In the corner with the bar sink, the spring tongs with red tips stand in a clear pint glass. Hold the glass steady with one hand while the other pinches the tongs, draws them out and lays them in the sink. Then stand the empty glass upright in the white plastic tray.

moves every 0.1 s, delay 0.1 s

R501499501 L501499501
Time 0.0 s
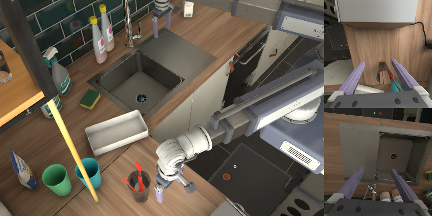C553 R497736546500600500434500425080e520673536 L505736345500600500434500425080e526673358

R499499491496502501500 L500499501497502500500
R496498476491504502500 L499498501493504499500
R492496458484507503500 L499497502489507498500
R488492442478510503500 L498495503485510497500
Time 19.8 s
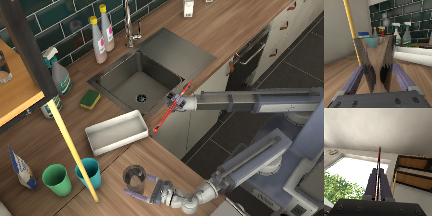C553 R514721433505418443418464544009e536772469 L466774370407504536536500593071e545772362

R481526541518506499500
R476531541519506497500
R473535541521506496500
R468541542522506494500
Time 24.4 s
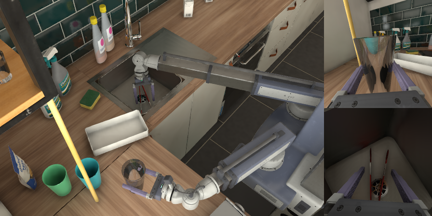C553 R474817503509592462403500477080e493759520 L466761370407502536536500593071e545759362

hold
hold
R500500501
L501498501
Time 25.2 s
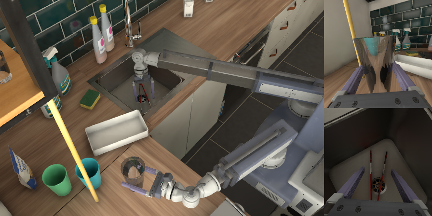C553 R474813503509592463403500477080e493755520 L466758370407503536536500593071e545755362

R501486484487505501500 L488493542501510502500
R500482481484506501500 L484494551500511502500
R498479480482507501500 L482496556500512501500
R496477480482507500500 L483498556500513501500
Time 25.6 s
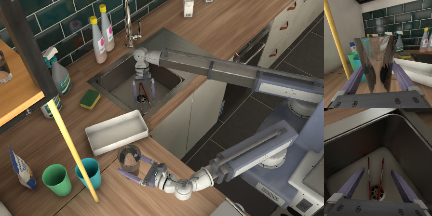C553 R474809497505586448402496483080e496755522 L461756385412501547547500588071e538755368

R496474481481506500500 L484498556500513500500
R495472482481506500500 L484498556500513500500
R495470481482506500500 L484498556500512500500
R494468480482506500500 L484498556500512500500
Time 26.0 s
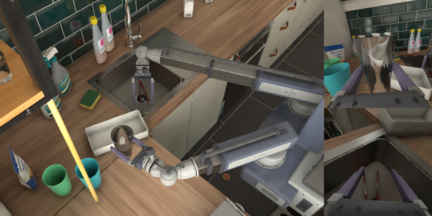C553 R472799489500570429400493493080e497755526 L453756407421500561561500579071e527755378

R494467480482506500500 L484500555499512499500
R493465480481506500500 L485501553499512499500
R492464479481505499500 L488503544498510498500
R490462479481505499500 L492504533498508498500
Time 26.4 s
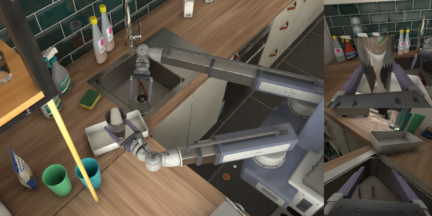C553 R470787481493550414400493504080e498755527 L446756430432501574574500568071e513755388

R487461479481504499500 L496503518498504499500
R485462482482503499500
R484467486485502498500
R487474491488502499500
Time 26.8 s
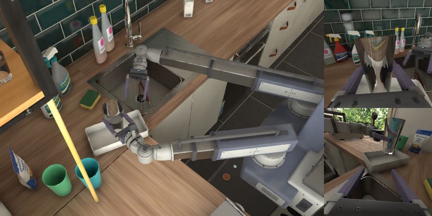C553 R464773472489528405401497511080e495755525 L443758438438503578578500562071e507755393

R493485496
hold
hold
hold
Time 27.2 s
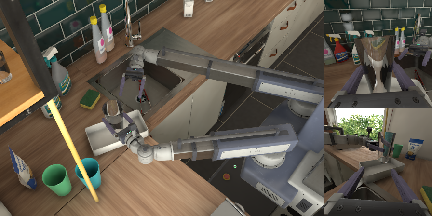C553 R460767470488518402401499512080e492755524 L443758438438503578578500563071e508755393

hold
hold
R502498500
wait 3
R501499500
R501504500e499506500 L501504501e499506500
R501512500e499514500 L501512501e500514500
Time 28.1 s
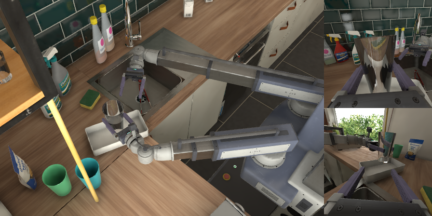C553 R461767469488518402401499512080e493755524 L443758438438503578578500563071e508755393

R502521500e499521500 L501521500e500521500
R501526500e499524500 L501526500e500524499
R501527500e499524500 L502527500e500524500
R501524501499500500500e499524500 L502524501e500524500
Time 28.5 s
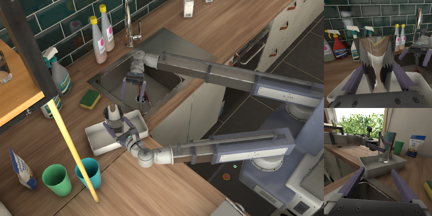C553 R461776469488518402401499512080e493762523 L443767438438504578578500563071e507762393

R502517501e499522501 L501517501e500522500
R502509501e499513501 L501509501e499513500
hold
hold
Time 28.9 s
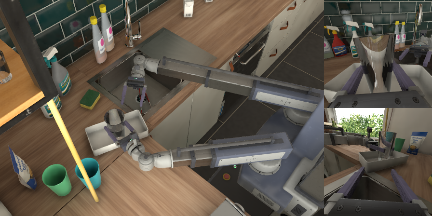C553 R461782469488517402401500512080e493771524 L443773438437503578578500563071e507771393

hold
hold
L501498501500500500500
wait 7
L501498500500500500510
hold
hold
hold
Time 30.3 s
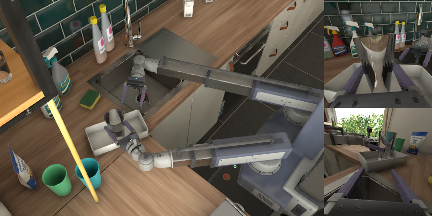C553 R461782469488517402401500512080e493771524 L443773438437503578578499563074e507771393

L502499500
L505500496
L509500491499500500500
L514499485
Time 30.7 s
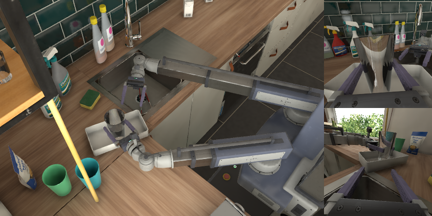C553 R461782469488517402401500512080e493771524 L444773438437503578578499563080e508771393

L517499480
L519498477
L520499475
L522499474
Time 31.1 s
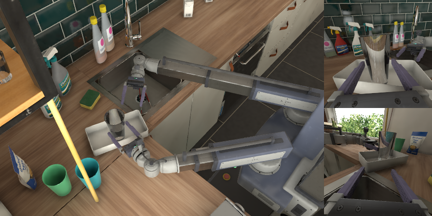C553 R461782469488517402401500512080e493771524 L450773430437504578578500563080e514771387

L523499473
L521498476
L516498482
L509498490
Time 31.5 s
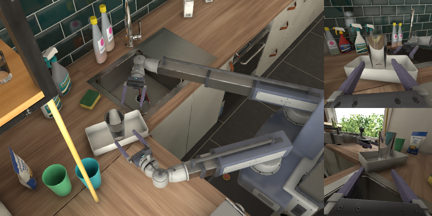C553 R461782469488517402401500512080e493771524 L459773420437504578578500563080e522771379

hold
L501499500
hold
hold
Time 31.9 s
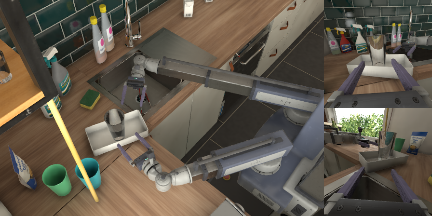C553 R461782469488517402401500512080e493771524 L461773417437504578578500563080e524771377

hold
hold
hold
hold
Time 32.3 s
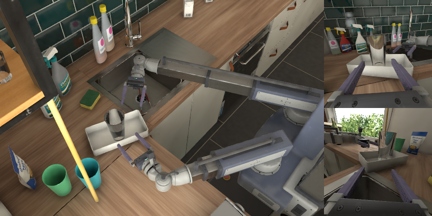C553 R461782469488517402401500512080e493771524 L461773417437504578578500563080e524771377

hold
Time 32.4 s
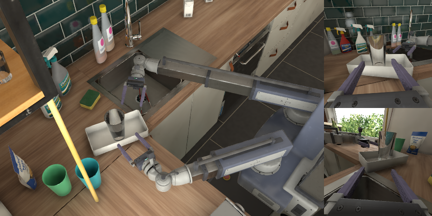C553 R461782469488517402401500512080e493771524 L461773417437504578578500563080e524771377

hold
hold
hold
hold
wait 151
done
